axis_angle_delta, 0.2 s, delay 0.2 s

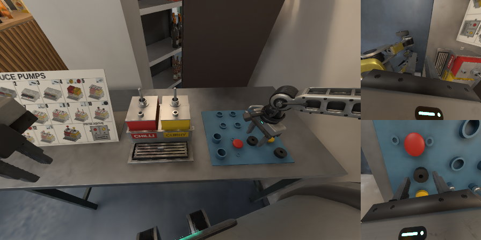R 320 -412 803, -1 1 -100, 100 0 -1, 58. L 280 200 1031, 0 0 -100, 92 -38 0, 22. Base. Head -17 49. Camera 115 -23 1267, 63 -19 -75, -29 -96 0

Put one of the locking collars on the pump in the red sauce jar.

right position: 0.0 -0.1 -2.2; rotation: -0.23 -0.94 -0.26 0.1
left position: 0.0 0.0 0.0
